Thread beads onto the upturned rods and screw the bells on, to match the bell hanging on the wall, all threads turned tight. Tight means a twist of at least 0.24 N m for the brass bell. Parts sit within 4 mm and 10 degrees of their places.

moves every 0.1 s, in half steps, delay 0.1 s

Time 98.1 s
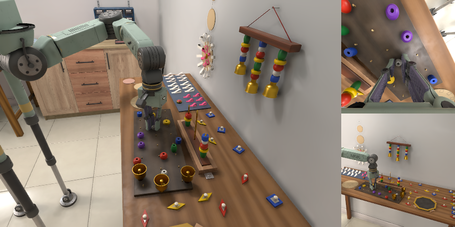C533 R485605399500600500410500543016e437537476

R529440501500528502500
R539448501500536500500
R543450503500538500500
R545450502502538500500
R545452502502538500500
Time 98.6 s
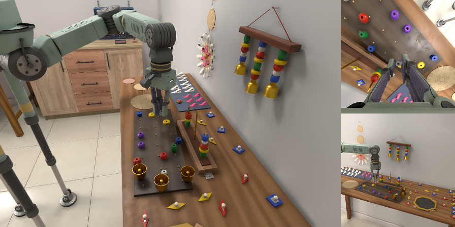C533 R494592400500600500425500566016e440533472

R547456502500538500500
R547462504500538500500
R547472502500538500500
R545484502500538498500
R545494502500538498500
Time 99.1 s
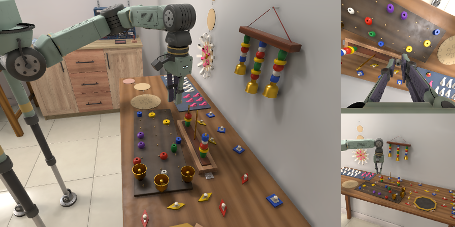C533 R506582400499600500453500588016e446533466

R541500503502536500500
R533504502502530500500
R525504502500520498500
R514502502500510498500
hold
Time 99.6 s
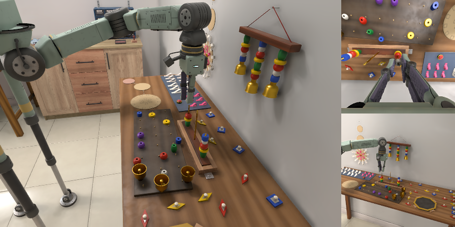C533 R515582401500600500478500597016e449535462

hold
hold
R500510500
R500520498
R498522500
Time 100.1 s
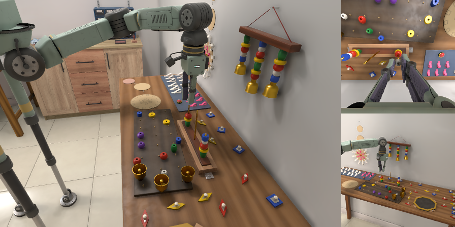C533 R515583401500600500478500597016e450536462

R498520500
R500530500
R502540500
R500536500
R498524500500502500511
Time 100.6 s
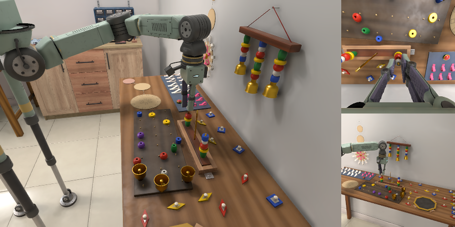C533 R515591401500600500478500597016e450539463

R500512502
R502504502500500500500
R500500500
hold
hold
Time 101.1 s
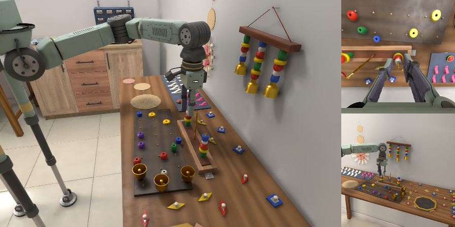C533 R515594401500600500478500598027e450540463

hold
R475494494
R448488491
R423490499
R409500514
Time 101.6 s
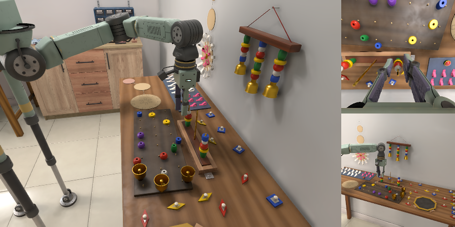C533 R503592401501600500478500598027e446539468

R407510535
R411520550
R411526558
R411526558
R412526556
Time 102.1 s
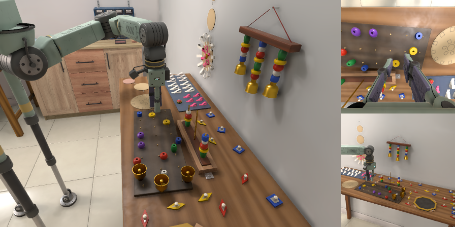C533 R481597412501600500478500598027e428541485

R418526553
R438530539
R462532525
R486520511
R494508503
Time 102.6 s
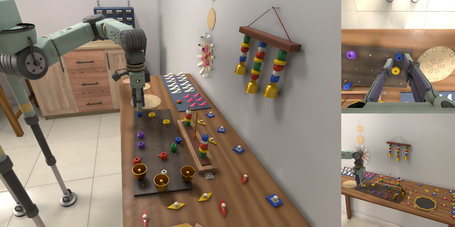C533 R468604421500600500478500598027e414545494

hold
R500500500
R500502500
R500516500
R500528500
R500528500
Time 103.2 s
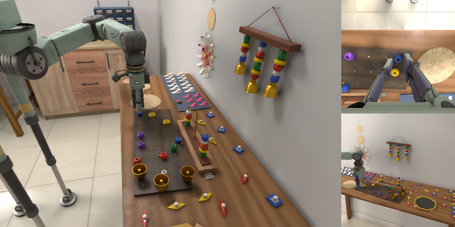C533 R468606421500600500478500598027e414546494

R500518500
R500510500
hold
hold
R500498500500500500489
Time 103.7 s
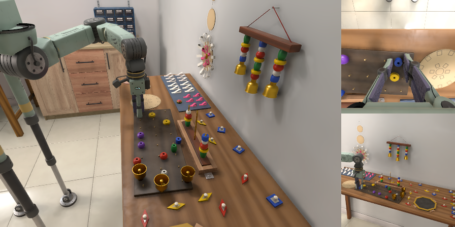C533 R468610421500600500478500598027e414548494

hold
hold
hold
hold
hold
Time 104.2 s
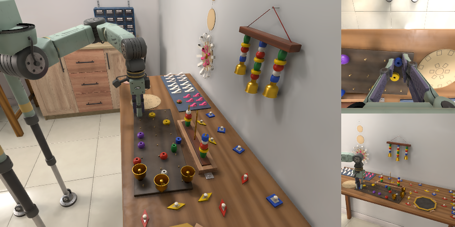C533 R468609421500600500478500598019e414547494

R504478499
R511454496
R532438486
R555438476
R572444469
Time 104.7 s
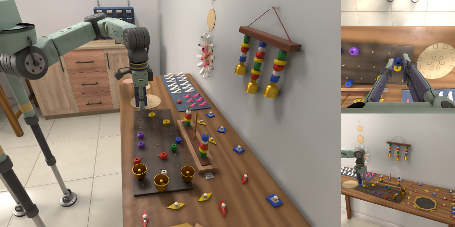C533 R474598419500600500478500598019e420542490

R577450466
R579452466
R579454466
R581454465
R581456465
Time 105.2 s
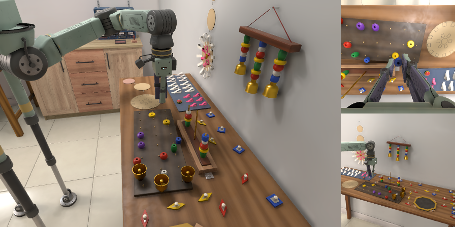C533 R498583408499600500478500598019e437535476

R581468465
R581482465
R568496472
R548504482
R527504491
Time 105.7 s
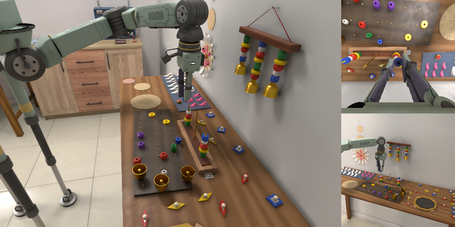C533 R514580401499600500478500598019e449534462

hold
hold
hold
R500512500
R500524500
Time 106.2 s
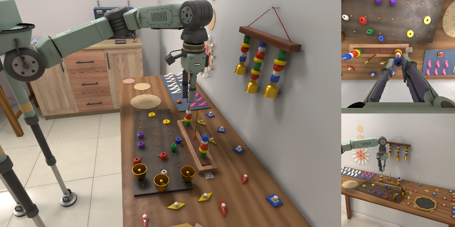C533 R515582401500600500478500598019e449534461

R500528500
R500526500
R498526500
R500524500500500500508
R500516500
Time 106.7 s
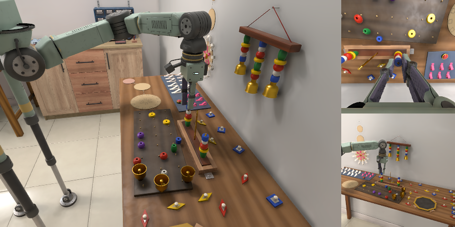C533 R515588401500600500478500598020e450537462

hold
hold
hold
hold
R475494494
R447490487
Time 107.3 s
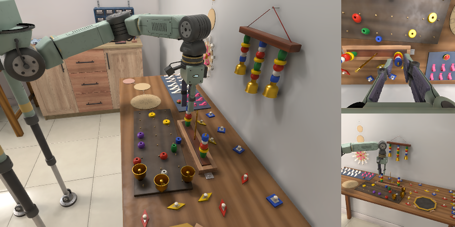C533 R511588400500600500478500598027e449538463

R431492478500494500500
R436500469500488500500
R461514462500478500500
R493526461498468500500
R513536459498464502500
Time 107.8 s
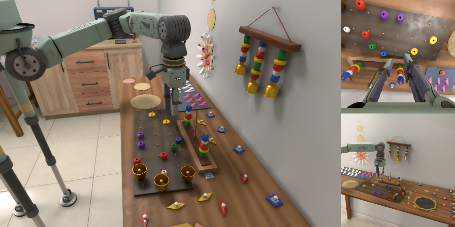C533 R501590393501600500464500593027e447536465

R519540458500462502500
R519538458500462500500
R516536463500466498500
R511538472500476498500
R507534483500486500500
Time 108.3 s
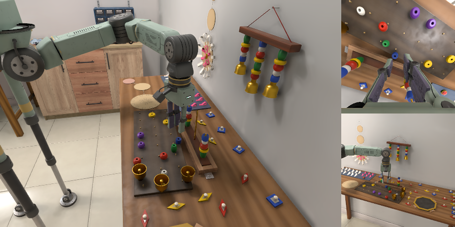C533 R506602382500600501436499577027e454539457

R505522493
hold
R500500500
hold
R500502500
R500516500
